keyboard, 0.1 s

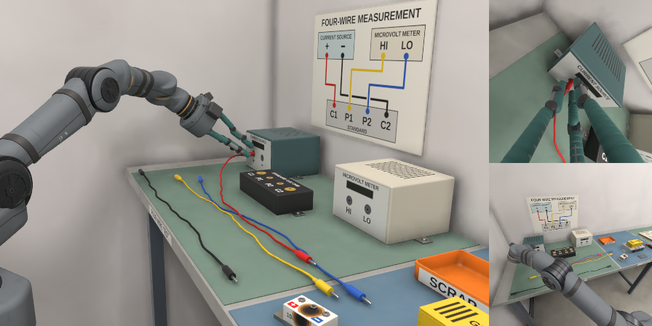R 3 269 1229, 73 61 32, 56 -79 23, 20. Base. Camera 333, 0 24 97, 100 0 0

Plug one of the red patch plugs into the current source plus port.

> z6
